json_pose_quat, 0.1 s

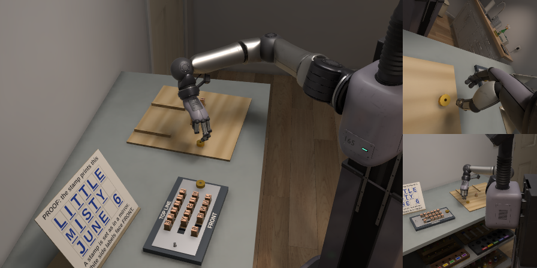R 275 -425 75, 0 0 -100, 21 98 0, 36, tips 12 15 104, 20 63 106, 5 64 106, -8 34 55. Base. Camera 1001 448 935, -51 -61 -61, -77 64 0
{"arm": {"position": [0.275, -0.425, 0.075], "rotation": [0.002, 0.105, 0.994, 0.002], "gripper": 0.036, "thumb": [0.012, 0.015, 0.104], "index": [0.020, 0.063, 0.106], "middle": [0.005, 0.064, 0.106], "ring": [-0.008, 0.034, 0.055]}, "base": [0.000, 0.000, 0.000]}

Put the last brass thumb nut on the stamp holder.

{"arm": {"position": [0.261, -0.443, 0.060], "rotation": [0.000, 0.165, 0.986, -0.001], "thumb": [0.012, 0.015, 0.105]}}
